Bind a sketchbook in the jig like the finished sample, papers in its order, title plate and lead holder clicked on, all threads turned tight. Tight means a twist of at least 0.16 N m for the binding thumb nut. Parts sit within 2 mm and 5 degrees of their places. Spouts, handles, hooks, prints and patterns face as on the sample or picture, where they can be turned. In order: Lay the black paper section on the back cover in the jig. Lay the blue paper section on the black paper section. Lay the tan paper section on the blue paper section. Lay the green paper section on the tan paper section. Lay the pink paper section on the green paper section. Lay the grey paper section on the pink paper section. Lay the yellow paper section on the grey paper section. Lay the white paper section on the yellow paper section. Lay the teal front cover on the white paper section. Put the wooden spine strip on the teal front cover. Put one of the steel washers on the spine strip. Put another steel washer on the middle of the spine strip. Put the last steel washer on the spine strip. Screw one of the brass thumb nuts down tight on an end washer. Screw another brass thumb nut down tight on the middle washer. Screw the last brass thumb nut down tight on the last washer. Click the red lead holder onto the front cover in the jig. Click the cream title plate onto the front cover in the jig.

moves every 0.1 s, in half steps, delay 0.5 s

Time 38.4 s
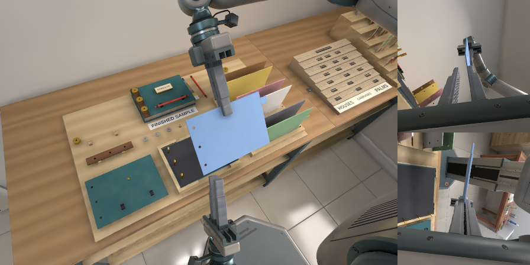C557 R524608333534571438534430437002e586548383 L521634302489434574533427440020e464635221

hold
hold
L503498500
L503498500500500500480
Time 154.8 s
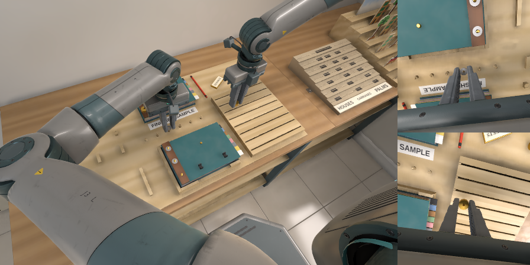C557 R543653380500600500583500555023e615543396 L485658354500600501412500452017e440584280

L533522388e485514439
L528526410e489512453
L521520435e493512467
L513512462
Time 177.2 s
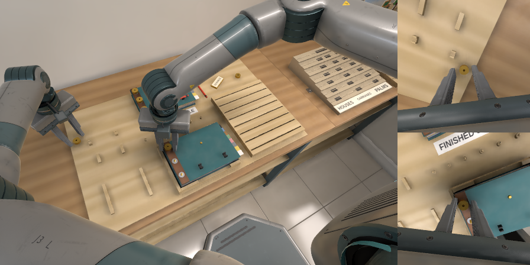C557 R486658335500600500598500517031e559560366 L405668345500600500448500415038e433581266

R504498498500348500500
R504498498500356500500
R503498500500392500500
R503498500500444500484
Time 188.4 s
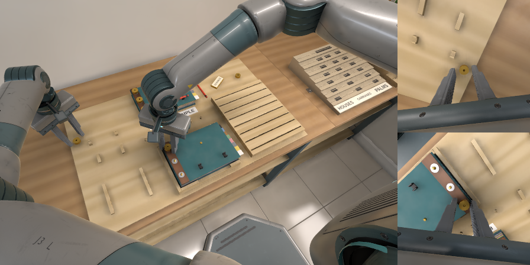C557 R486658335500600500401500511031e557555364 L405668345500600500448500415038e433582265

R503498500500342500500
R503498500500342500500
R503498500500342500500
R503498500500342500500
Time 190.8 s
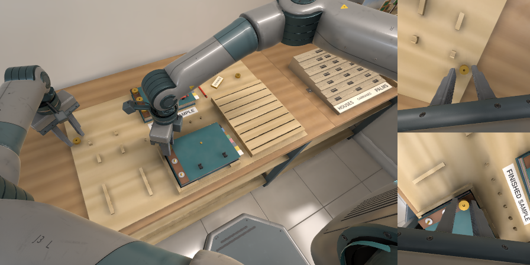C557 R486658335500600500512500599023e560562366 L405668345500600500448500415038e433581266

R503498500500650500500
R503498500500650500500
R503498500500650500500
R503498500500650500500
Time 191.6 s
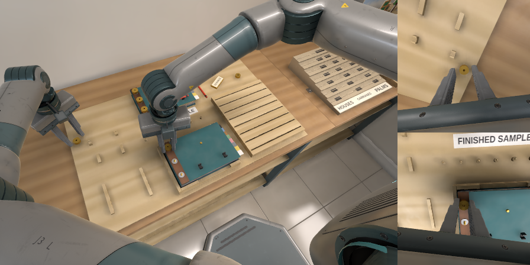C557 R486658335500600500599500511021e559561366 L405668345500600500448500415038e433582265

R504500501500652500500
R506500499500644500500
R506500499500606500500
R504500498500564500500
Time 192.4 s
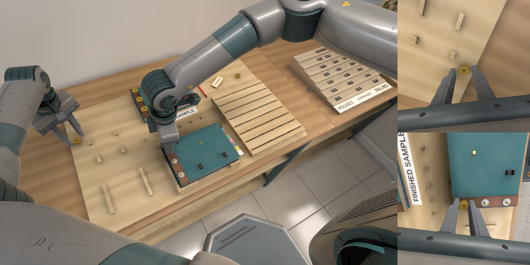C557 R486658335500600500513500401022e559559366 L405668345500600500448500415038e433582265

hold
hold
R501498498502534501500
R501498498502568501500
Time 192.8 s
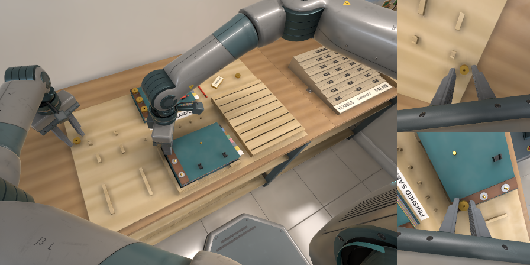C557 R486658335500600500494500400023e559559366 L406668345500600500448500415038e433582265

R503498500502596501500
R503498500500604500500
R504498498500580500500
hold
hold
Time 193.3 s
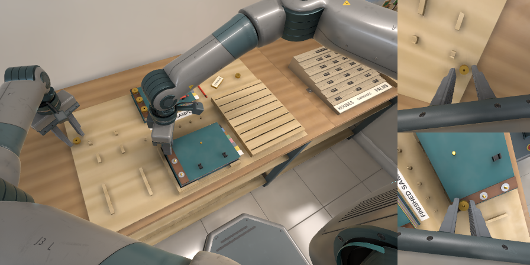C557 R486658335500600500487500401023e558558365 L405668345500600500448500415038e433582265

hold
R503498500500506500500
hold
R503498500500504500511
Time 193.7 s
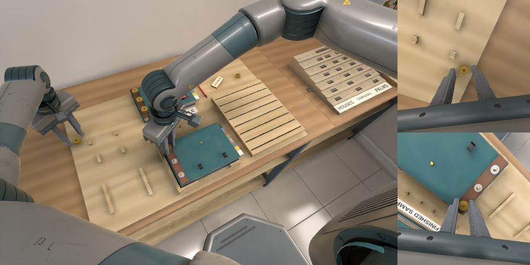C557 R486658335500600500443500418022e558558365 L405668345500600500448500415038e433582265

hold
hold
hold
hold
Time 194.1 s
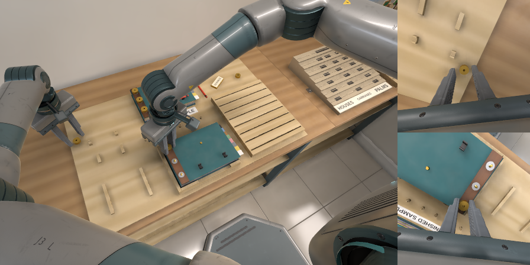C557 R486658335500600500439500421022e558558365 L405668345500600500448500415038e433582265

hold
R504478501 L503504500e508498519
R509458507500496500500 L501514498
R522450527500488500500 L503520500
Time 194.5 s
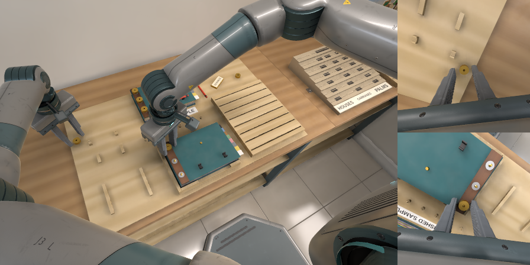C557 R486658335500600500438500422033e558558365 L405668345500600500448500415038e433582265

R537458550500476500500 L504524498
R553472575500464500500 L503516500
R565484592500456500500 L503508500500500500462
R573492604500450500500
R576496609500448500500
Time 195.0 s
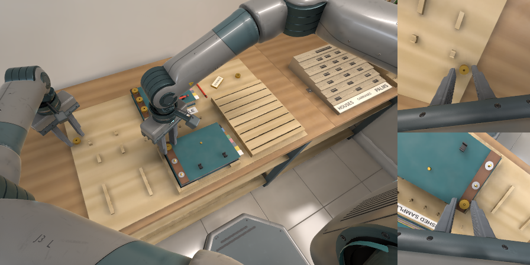C557 R487654336500600500439500421033e559554366 L405669345500600500448500415038e433582266

R578498611500446500500
R576498609500446500505
R575498611500446500500
R576498609500448500500
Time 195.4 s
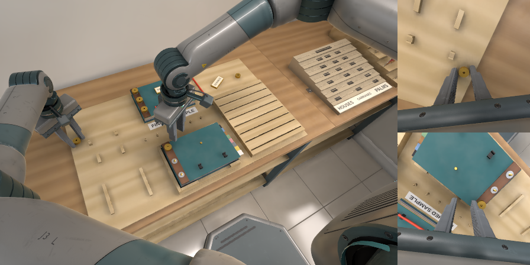C557 R495651348500600500457500410033e569551375 L405672345500600500448500415022e434583267

R578498611500448500500
R578498611500448500500
R576498609500446500500e578502534
R576498609501446498500
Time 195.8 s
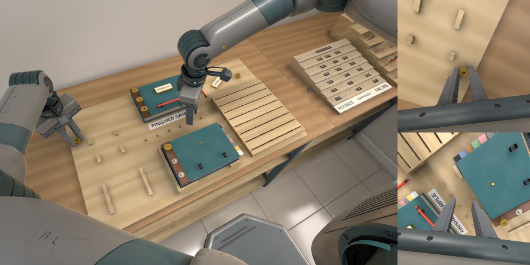C557 R506651365500600500484500401038e583551385 L405672345500600500448500415022e434583267

R576498609501446498500
R576498609501448498500
R578498611500448500500
R578500611500448500500
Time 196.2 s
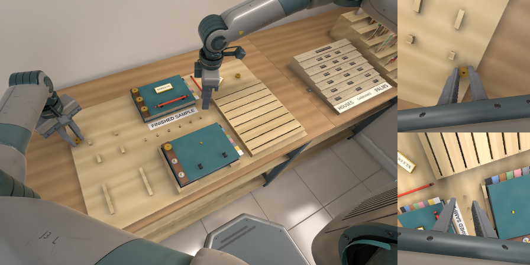C557 R518651382499600500512500401038e597551391 L405672345500600500448500415022e434583267

R578510611500446500500
R576524609500446500500
R576542609500446500500
R575556608502448501500
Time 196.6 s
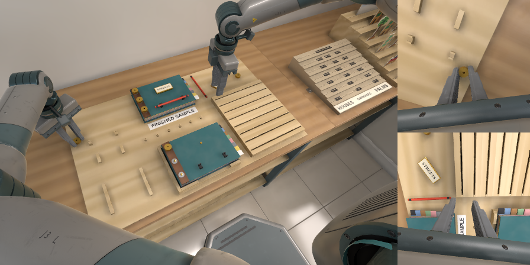C557 R529651399500600500539500408038e609551395 L405672345500600500448500415022e434583267

R575566608502448501500
R571568600502452501500
R559560583503460500500
R544546561503470500500
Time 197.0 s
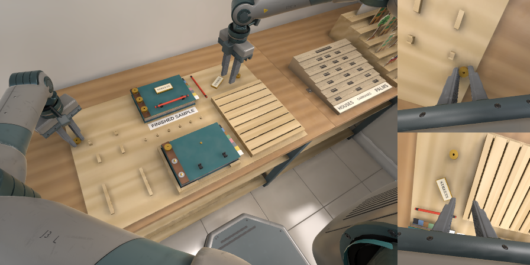C557 R541654416500600499563500422038e618555397 L405672345500600500448500415022e434583267

R528526535
R515512517
R506502505500496500500
hold
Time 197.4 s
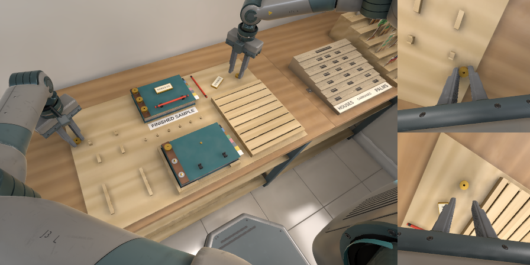C557 R551664431500600499580500441038e623563398 L405672345500600500448500415022e434583267

R503498500
hold
hold
R501502498 L510490497
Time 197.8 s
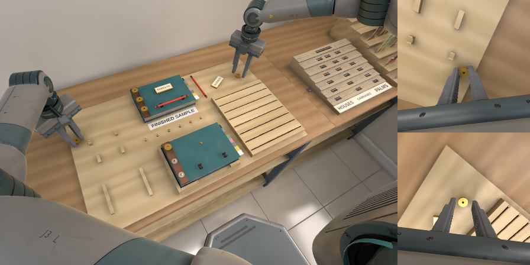C557 R555668436500600500585500447038e624566397 L405672345500600500448500415022e434583267

R501506498503500500500 L518480497
R501514498 L532460492
R501518498 L550440489
R501520498 L568426485
R501516498 L582420481
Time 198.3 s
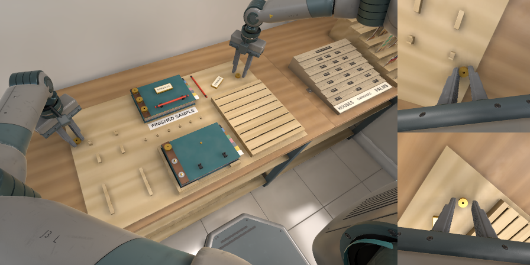C557 R555668436500600500585500447038e623566397 L406672345500600500448500415022e434583267

L586426479
L585436480
L579450481
R503500500500500500462 L581464482
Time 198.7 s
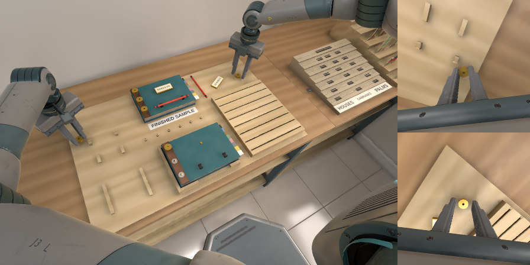C557 R554670436500600501585500447038e623568397 L411665344499600500448500415022e432580262

L597476478
L618488474e497500490
Re491500498 L636494470
L644496467
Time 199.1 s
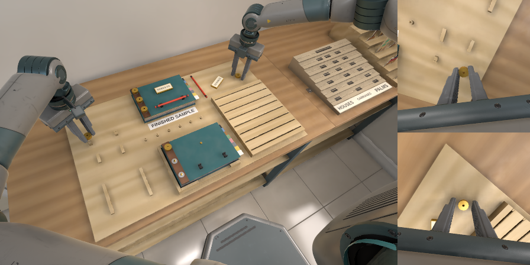C557 R554672436500600501585500448038e622569397 L424655341499600501448500415022e429576256

L645496465
L645498465
L644500467
L644500467
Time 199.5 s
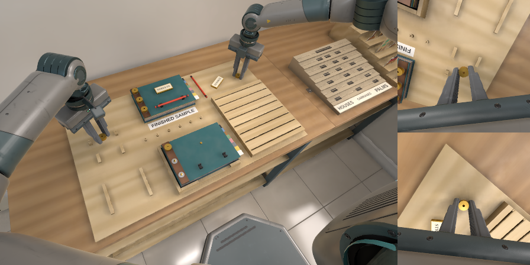C557 R554672436500600501585500448023e622569397 L440652337499600501448500415022e428576253

L641502467498502499500
L633504471
L610506475e516522544
L582504481
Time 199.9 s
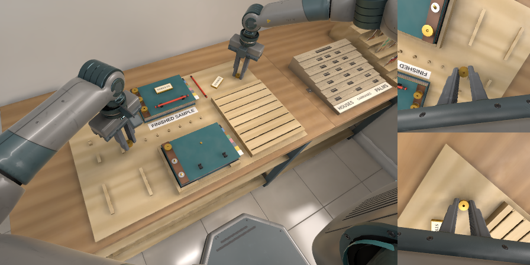C557 R554672436500600501585500448023e622568397 L461652332499600501448500414022e429578253

L550502489
hold
hold
hold
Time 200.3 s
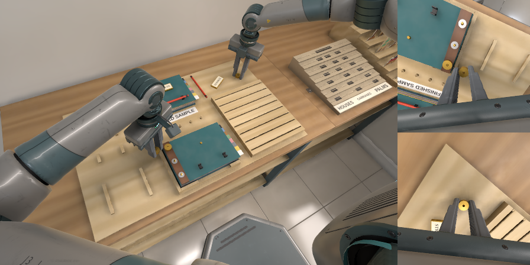C557 R554672436500600501585500448023e622568397 L481653328499600500448500415022e431582259

hold
hold
hold
L501498498
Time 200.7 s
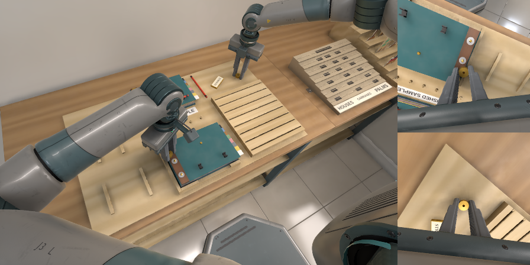C557 R554672436500600500585500448023e622568397 L487653326500600500447500415022e432583262

hold
L500500497
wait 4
L508498496
L515498491
L524498486
L529500482
L524500486500498500500
L517502491
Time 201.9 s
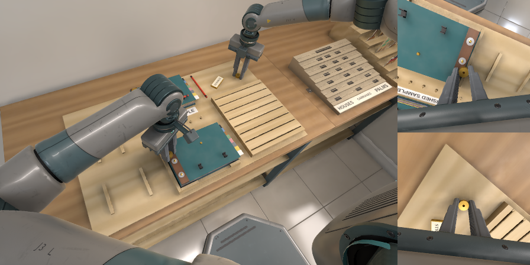C557 R554672436500600500585500447023e622568397 L487654326500600500447500415022e432583261

L509506495
L505510497
L504514498
L501514498
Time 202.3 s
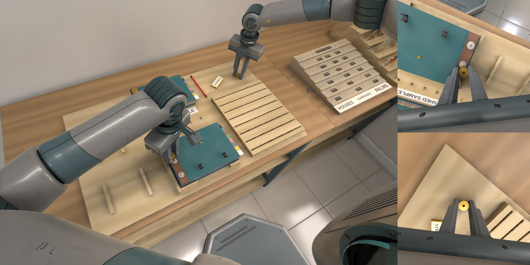C557 R554672436500600501585500447023e622568397 L490654324500600500447500415022e433585262

L501512498
L501508498
hold
L503502500
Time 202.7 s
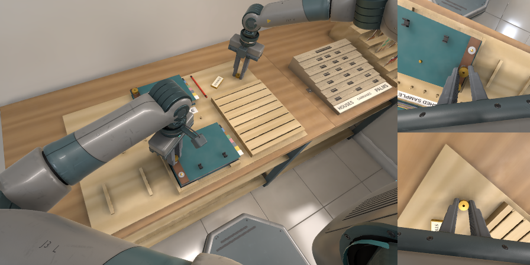C557 R554672436500600500585500447023e622568397 L491655323500600500448500414022e433586262

hold
hold
L501498498
hold
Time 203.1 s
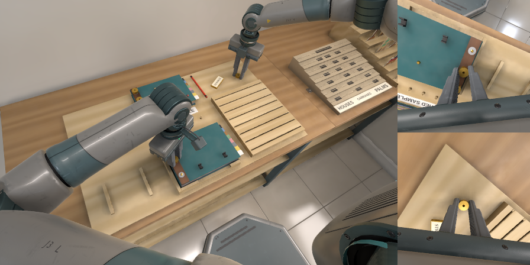C557 R554672436500600501585500447023e622568397 L491657323500600500448500414022e433587262

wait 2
L501500498500546500500
L503500500500590500500
L503502500500628500500
L503502500500644500500e494470513
L503502500500650500500
L501502498500652500500
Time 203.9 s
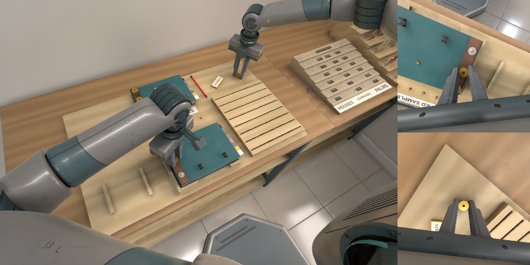C557 R554672436500600501585500448023e622568397 L491657323500600500445500416022e433586262

L501502498500652500500
L501502498500652500500
L501502498500652500500
L501502498500654500500e497470513
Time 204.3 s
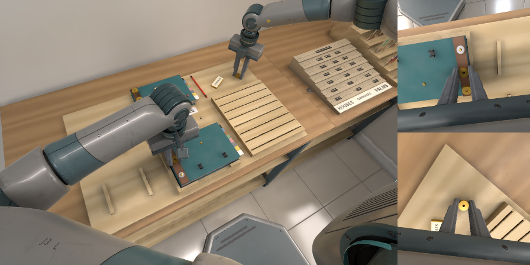C557 R554672436500600501585500447023e622568397 L492657323500600500404500471022e433582263

L501502498500654500500
L501502498500654500500
L501502498500652500500
L501502498500652500500
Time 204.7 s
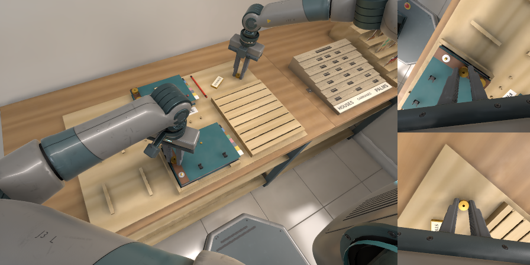C557 R554672436500600501585500448023e622568397 L492657323500600500412500548022e432579264

L501502498500652500500e500472516
L501502498500654500500
L501502498500654500500
L501502498500654500500
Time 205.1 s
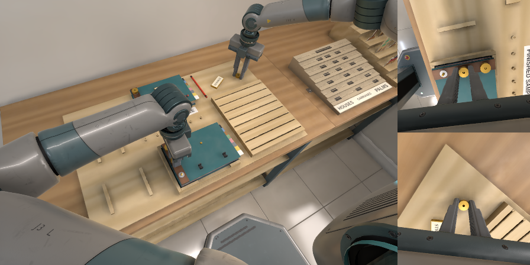C557 R554672436500600501585500448023e622568397 L492657323500600500474500597022e431574266

L500502500500654500500
L500502500500652500500e503472518
L500502500500652500500
L500502500500652500500
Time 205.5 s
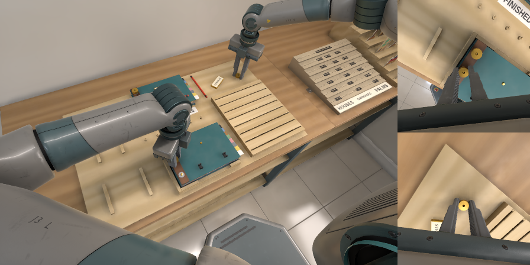C557 R554672436500600501585500448023e622568397 L492657323500600500552500586022e431570267

L503502500500654500500
L503502500500646500500
L503502500500608500500
L503502500500566500500
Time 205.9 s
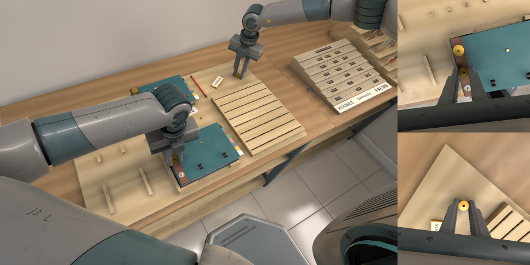C557 R554672436500600501585500448023e622568397 L492657323500600500598500522022e431565269

hold
hold
hold
hold
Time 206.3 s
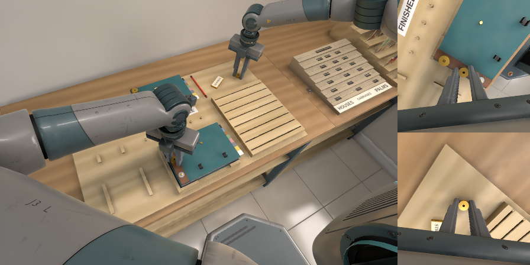C557 R554672436500600501585500448023e622568397 L491657323500600500586500449022e431562271

L501498498
hold
hold
hold
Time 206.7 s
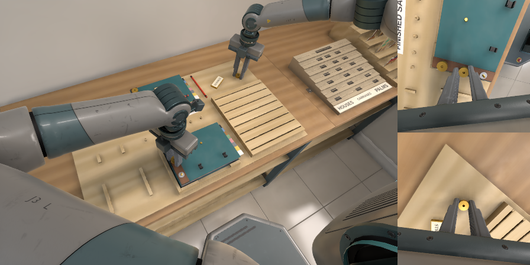C557 R554672436500600501585500448023e622568397 L491657323500600500579500438022e431561271

L503500500500454500510
L503502500500410500500
L503502500500370500500
L500500500502354501500
L501500498500346500500
L501500498500344500500e502526494
L501500498500342500500
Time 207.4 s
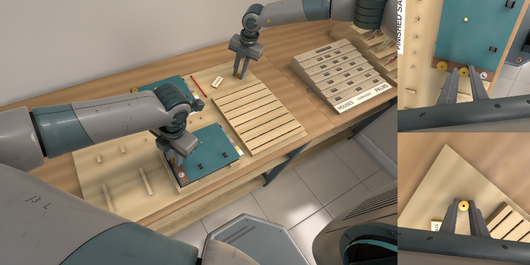C557 R554672436500600500585500447023e622568397 L492657323500600500584500446032e431562271

L501498498500342500500
L501498498500340500500
L501498498500340500500
L501500498500342500500
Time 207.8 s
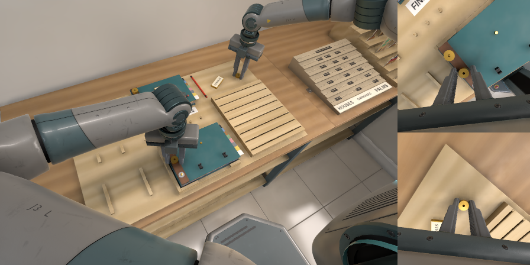C557 R554672436500600501585500447023e622568397 L492658323500600500598500518032e431567269

L501498498500342500500
L503498500500342500500e504524495
L503498500499342502500
L503498500499342502500
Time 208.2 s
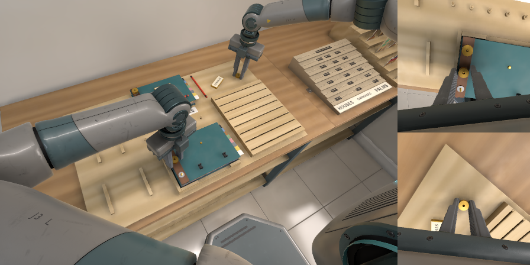C557 R554672436500600500585500447023e622568397 L492658323500600500553500585032e431571267

L501500498500342500500
L501500498500340500500
L501498498500340500500
L501498498500340500500e506530492
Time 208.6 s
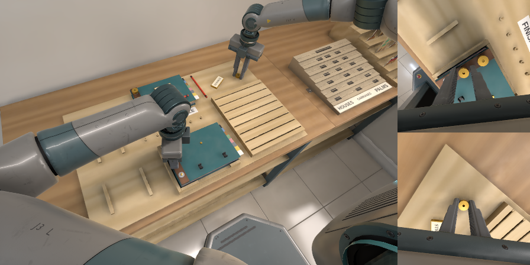C557 R554672436500600501585500447023e622568397 L491658323501600500473500596032e431575265

L501498498500342500500
L501498498500342500500
L501500498500342500500
L503500500500342500500e509532495
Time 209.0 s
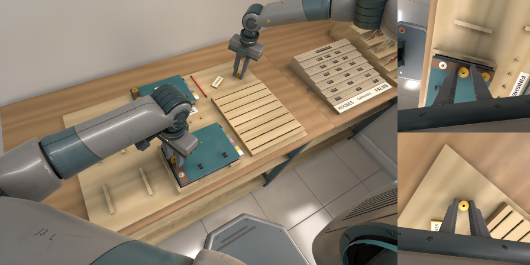C557 R554672436500600501585500448023e622568397 L492658323500600500411500545032e432580264

L503498500500342500500
L503498500500342500500
L501498498500340500500
L501498498500340500500e511532493
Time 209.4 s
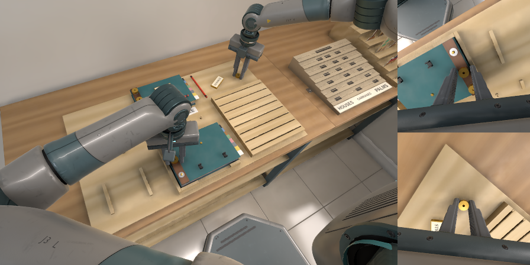C557 R554672436500600501585500447023e622568397 L491657323500600500407500464032e433585262

L501498498500346500500
L501498498500384500500
L501496498500434500483
L501496498502510501500
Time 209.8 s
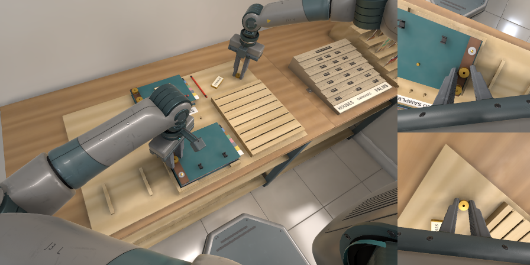C557 R554672436500600501585500448023e622568397 L492658324500600500464500407032e435590261

L501496498502576501500
L501496498502622501500e491470511
L501496498500646500500
L501496498500654500500
